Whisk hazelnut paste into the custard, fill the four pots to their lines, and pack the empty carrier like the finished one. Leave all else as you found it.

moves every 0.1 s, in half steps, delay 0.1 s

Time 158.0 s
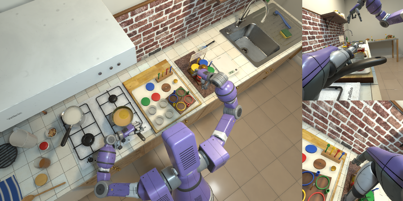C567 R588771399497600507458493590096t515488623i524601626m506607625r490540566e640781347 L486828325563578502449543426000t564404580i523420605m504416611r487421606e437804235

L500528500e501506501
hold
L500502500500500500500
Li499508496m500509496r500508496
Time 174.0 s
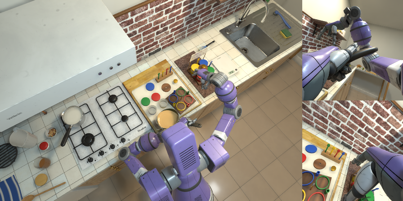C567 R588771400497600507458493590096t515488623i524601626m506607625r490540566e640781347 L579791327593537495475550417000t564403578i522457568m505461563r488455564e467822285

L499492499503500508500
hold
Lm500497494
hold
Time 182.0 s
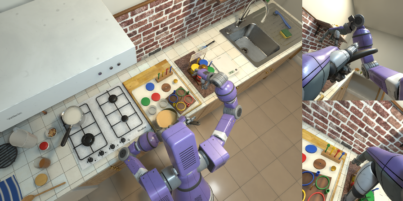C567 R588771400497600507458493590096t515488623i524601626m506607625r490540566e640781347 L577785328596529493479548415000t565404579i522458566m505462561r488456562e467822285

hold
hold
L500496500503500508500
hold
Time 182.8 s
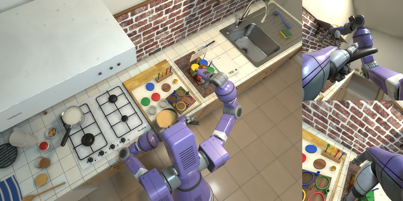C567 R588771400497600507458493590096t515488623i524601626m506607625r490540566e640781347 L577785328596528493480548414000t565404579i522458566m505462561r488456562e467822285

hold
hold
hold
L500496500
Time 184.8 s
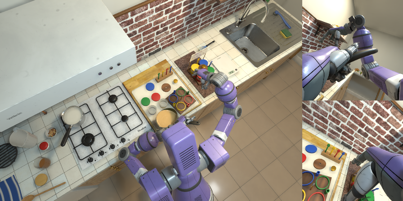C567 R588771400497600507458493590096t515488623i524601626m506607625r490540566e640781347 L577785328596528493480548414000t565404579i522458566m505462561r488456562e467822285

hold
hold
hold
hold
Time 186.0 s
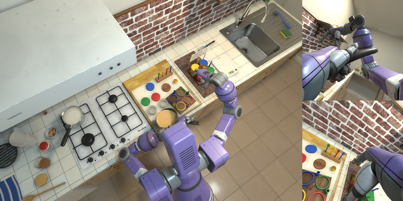C567 R588771400497600507458493590096t515488623i524601626m506607625r490540566e640781347 L577785328596528493480548414000t565404579i522458566m505462561r488456562e467822285

L511524491512500522500
L507514496509502517500
L503504497506500514500
L500498500504500513500
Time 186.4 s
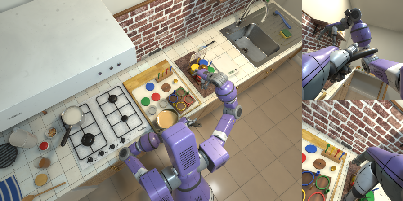C567 R588771400497600507458493590096t515488623i524601626m506607625r490540566e640781347 L579791327593535494476550417000t565404579i522458566m505462561r488456562e467822285

L499496499
hold
hold
hold
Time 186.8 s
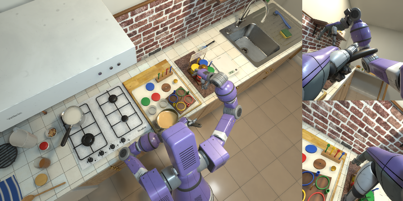C567 R588771400497600507458493590096t515488623i524601626m506607625r490540566e640781347 L579791327593536494476550417000t566404579i522458566m505462561r488456562e467822285

hold
L497488500502500507500
L494480503500500503500
L492478503499500501500
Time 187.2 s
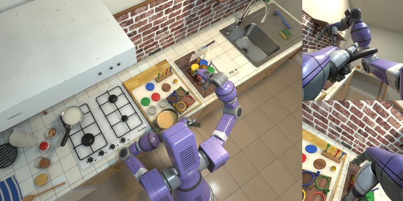C567 R588771400497600507458493590096t515488623i524601626m506607625r490540566e640781347 L579789327594534494477549416000t566404579i522458566m505462561r488456562e467822285

L492480503500500503500
L494486503e496492504
L499492501503500508500e496494504
Le492488509
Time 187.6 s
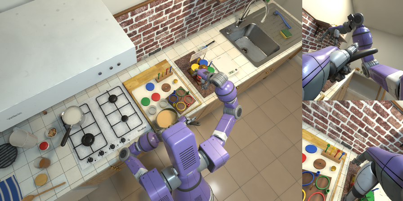C567 R588771400497600507458493590096t515488623i524601626m506607625r490540566e640781347 L578786328595530493479549415000t566404579i522458566m505462561r488456562e468823284

Le487484507
Le487482507
Le487482504
L499496499e487482507
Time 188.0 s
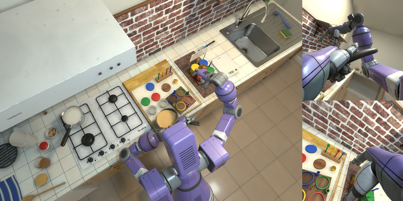C567 R588771400497600507458493590096t515488623i524601626m506607625r490540566e640781347 L578786328595530493479548415000t566404579i522458566m505462561r488456562e468824284

Le487482504
L499494499e489482509
L497490500502500507500e487482510
L494484503500500506500e487482510
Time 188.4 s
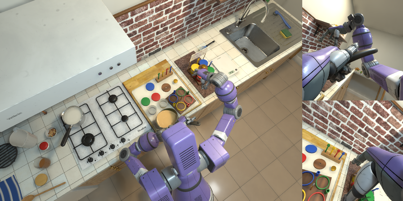C567 R588771400497600507458493590096t515488623i524601626m506607625r490540566e640781347 L577786328595529493479548415000t566404579i522458566m505462561r488456562e468823284

Le486482506
L499492501503500508500e489482509
Le487484504
Le487484504
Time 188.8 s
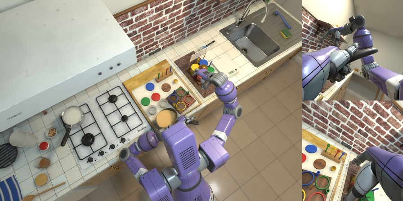C567 R588771400497600507458493590096t515488623i524601626m506607625r490540566e640781347 L577784329596527493480547414000t566404579i522458566m505462561r488456561e468823284

Le487484504
Le487484504
Le487484504
L503502497504500513500e489484509
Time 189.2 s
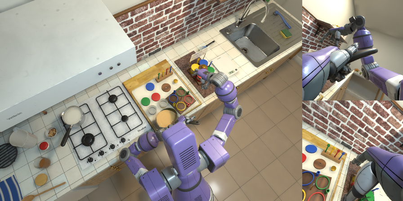C567 R588771400497600507458493590096t515488623i524601626m506607625r490540566e640781347 L577785329596527493480547414000t566404579i522458566m505462561r488456561e468823284

L510516493509500520500e489484509
L514528491510500524500e490484510
L513522493510500521500e490484510
L507512496507500518500e489484511
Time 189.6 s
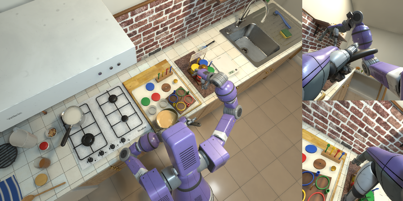C567 R588771400497600507458493590096t515488623i524601626m506607625r490540566e640781347 L579789328594533494477549416000t566404579i522458566m505462561r488456561e468824284

Le489482509
Le487482507
Le487482507
Le487482507
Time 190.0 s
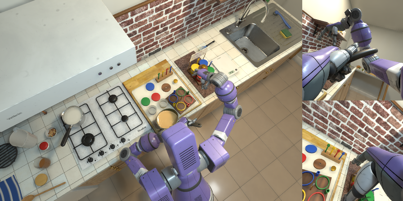C567 R588771400497600507458493590096t515488623i524601626m506607625r490540566e640781347 L579790327593535494476549416000t566404579i522458566m505462561r488456562e469824284

Le487482507
Le487482507
Le487482507
Le487482507
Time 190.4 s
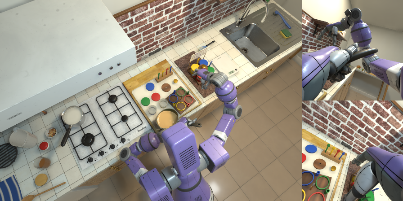C567 R588771400497600507458493590096t515488623i524601626m506607625r490540566e640781347 L579790327593535494476549416000t566404579i522458566m505462561r488456562e469824284

Le487482507
Le487482507
Le487482507
Le487482507
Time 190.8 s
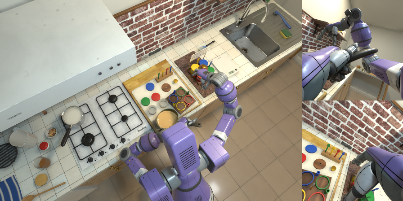C567 R588771400497600507458493590096t515488623i524601626m506607625r490540566e640781347 L579790327593535494476549416000t566404579i522458566m505462561r488456562e469824284

Le487482507
Le487482507
Le487482507
Le487482507
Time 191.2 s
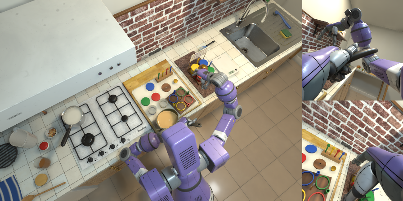C567 R588771400497600507458493590096t515488623i524601626m506607625r490540566e640781347 L579790327593535494476549416000t566404579i522458566m505462561r488456562e468824284

Le487482507
Le487482507
Le487482507
Le487482507
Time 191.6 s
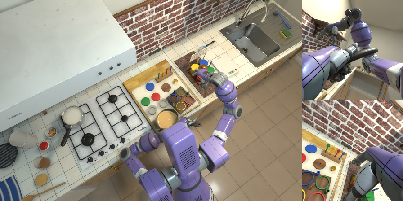C567 R588771400497600507458493590096t515488623i524601626m506607625r490540566e640781347 L579790327593535494476549416000t566404579i522458566m505462561r488456562e468824284

Le487482507
Le487482507
Le487482507
Le487482507
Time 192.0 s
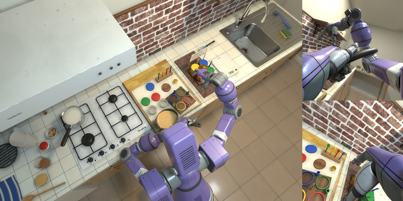C567 R588771400497600507458493590096t515488623i524601626m506607625r490540566e640781347 L579790327593535494476549416000t566404579i522458566m505462561r488456562e468824284

Le487482507
Le487482507
Le487482507
Le487482507
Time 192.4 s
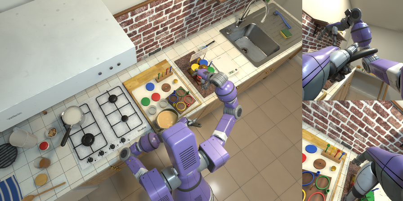C567 R588771400497600507458493590096t515488623i524601626m506607625r490540566e640781347 L579790327593535494476549416000t566404579i522458566m505462561r488456562e468824284

Le487482507
Le487482507
Le487482507
Le487482507
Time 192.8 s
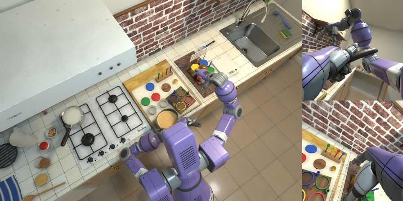C567 R588771400497600507458493590096t515488623i524601626m506607625r490540566e640781347 L579790327593535494476549416000t566404579i522458566m505462561r488456562e468824284

Le487482507
Le487482507
Le487482507
Le487482507
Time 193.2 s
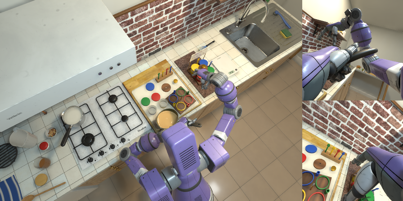C567 R588771400497600507458493590096t515488623i524601626m506607625r490540566e640781347 L579790327593535494476549416000t566404579i522458566m505462561r488456562e468824284

Le487482507
Le487482507
Le487482507
Le487482507
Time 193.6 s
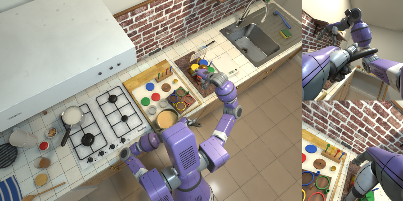C567 R588771400497600507458493590096t515488623i524601626m506607625r490540566e640781347 L579790327593535494476549416000t566404579i522458566m505462561r488456562e468824284

Le487482507
Le487482507
Le487482507
Le487482507
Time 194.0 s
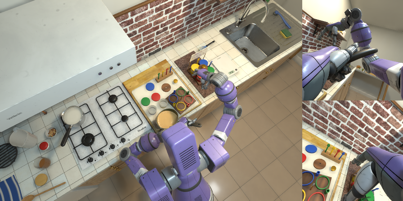C567 R588771400497600507458493590096t515488623i524601626m506607625r490540566e640781347 L579790327593535494476549416000t566404579i522458566m505462561r488456562e468824284

Le487482507
Le487482507
Le487482507
Le487482507
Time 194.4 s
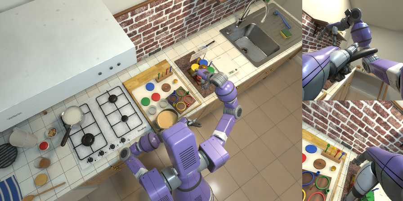C567 R588771400497600507458493590096t515488623i524601626m506607625r490540566e640781347 L579790327593535494476549416000t566404579i522458566m505462561r488456562e469824284

Le487482507
Le487482507
Le487482507
Le487482507
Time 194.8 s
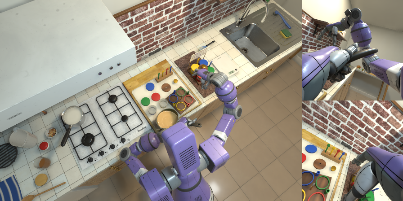C567 R588771400497600507458493590096t515488623i524601626m506607625r490540566e640781347 L579790327593535494476549416000t566404579i522458566m505462561r488456562e469824284

Le487482507
Le487482507
Le487482507
Le487482507
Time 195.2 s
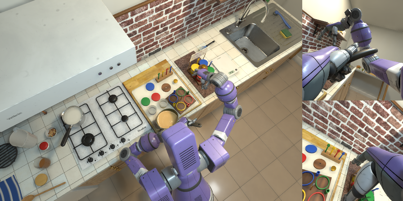C567 R588771400497600507458493590096t515488623i524601626m506607625r490540566e640781347 L579790327593535494476549416000t566404579i522458566m505462561r488456562e469824284

Le487482507
Le487482507
Le487482507
Le487482507
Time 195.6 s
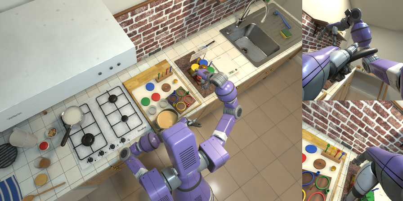C567 R588771400497600507458493590096t515488623i524601626m506607625r490540566e640781347 L579790327593535494476549416000t566404579i522458566m505462561r488456562e468824284

Le487482507
Le487482507
Le487482507
Le487482507
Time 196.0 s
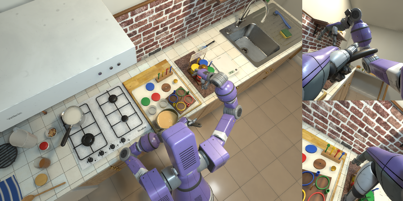C567 R588771400497600507458493590096t515488623i524601626m506607625r490540566e640781347 L579790327593535494476549416000t566404579i522458566m505462561r488456562e468824284

Le487482507
Le487482507
Le487482507
Le487482507
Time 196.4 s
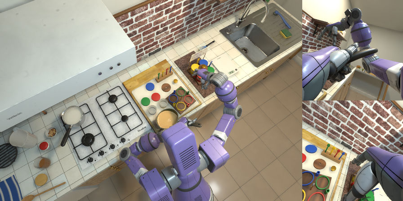C567 R588771400497600507458493590096t515488623i524601626m506607625r490540566e640781347 L579790327593535494476549416000t566404579i522458566m505462561r488456562e469824284

L508498500506502514500e493480516
L517498503507502515500e500476525
L530498509509504517500e509472537
L540498516509506517500e518468545
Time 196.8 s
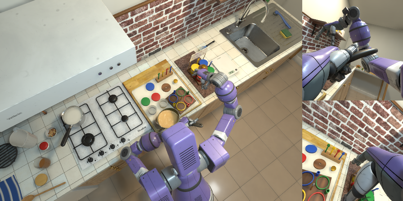C567 R588771400497600507458493590096t515488623i524601626m506607625r490540566e640781347 L581791328593537494474550417000t566404579i522458566m505462561r488456562e470823286

L550498523507506515500e525464549
L554500528504508513500e528462549
L544500529502508507500e522470538
L533498526500506503500e515472528
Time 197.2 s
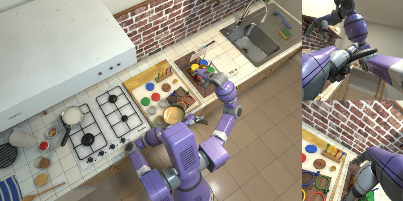C567 R588771400497600507458493590096t515488623i524601626m506607625r490540566e640781347 L592791333591540490469551420000t566404579i522458566m505462561r488456562e477820294

L519496521499504501500e506476520
L509494511500502503500e496480513
Le493484507
L499496501e492486506
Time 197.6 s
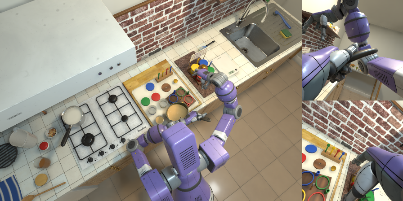C567 R588771400497600507458493590096t515488623i524601626m506607625r490540566e640781347 L596791336593534486469550419000t566404579i522458566m505462561r488456562e480818297

L500496500e492486506
Le492484506
Le490484507
Le489482506
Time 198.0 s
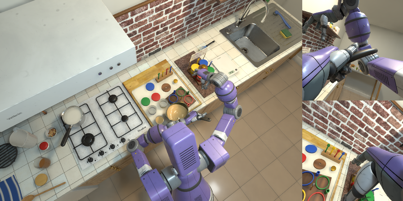C567 R588771400497600507458493590096t515488623i524601626m506607625r490540566e640781347 L596791337593534486469550419000t566404579i522458566m505462561r488456561e481818297

Le489482506
L499494499503502506500e487482507
L500492497501506499500e485478507
L501492496500506497500e485476507
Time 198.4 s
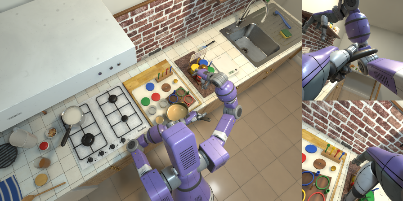C567 R588771400497600507458493590096t515488623i524601626m506607625r490540566e640781347 L596791336594532485470550419000t566404579i522458566m505462561r488456561e480818297

L500494497e487478507
Le489482506
Le492484506
Le493484507
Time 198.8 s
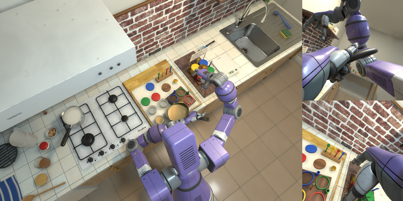C567 R588771400497600507458493590096t515488623i524601626m506607625r490540566e640781347 L596790336595527482470550419000t566404579i522458566m505462561r488456561e479817297

Le492482509
Le490482507
Le492482506
L496488501503502506500e490482504
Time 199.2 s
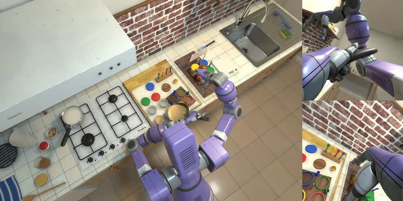C567 R588771400497600507458493590096t515488623i524601626m506607625r490540566e640781348 L596790336595528482470550419000t566404579i522458566m505462561r488456561e479817297

L489474506499500499500e489480506
L487472507499500499500e487480507
L493480504500500503500e490482507
Le493484507
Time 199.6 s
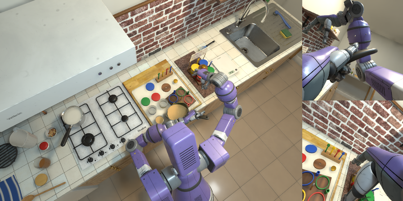C567 R588771400497600507458493590096t515488623i524601626m506607625r490540566e640781347 L594786337596521481473549417000t566404579i522458566m505462561r488456561e479817297

Le490482507
Le492484506
Le492482506
Le492484506
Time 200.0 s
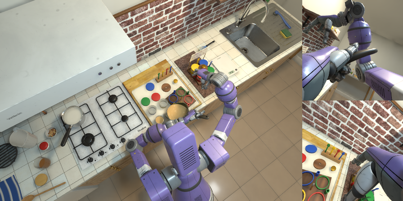C567 R588771400497600507458493590096t515488623i524601626m506607625r490540566e640781347 L594786337596521481473548417000t566404579i522458566m505462561r488456561e479816297

Le492484506
L500494500e492484506
L499488501503500506500e493484507
L499488501501500504500e493484507
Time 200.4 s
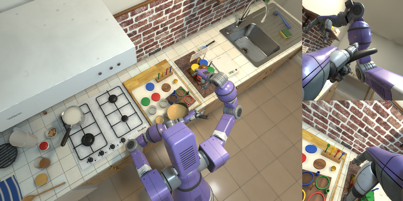C567 R588771400497600507458493590096t515488623i524601626m506607625r490540566e640781347 L594785337596520481473548417000t566404579i522458566m505462561r488456561e479817297

Le493484507
L500494500e493484507
Le492484506
Lr499499496e492484506
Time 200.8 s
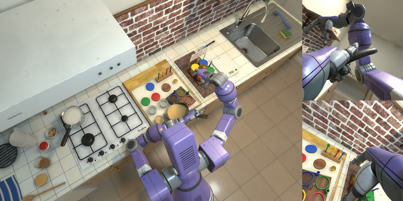C567 R588771400497600507458493590096t515488623i524601626m506607625r490540566e640781347 L594784337596518481474548416000t566404579i522458566m505462561r488456561e479817297

Le492482506
Le492484506
Le492482506
Le492484506
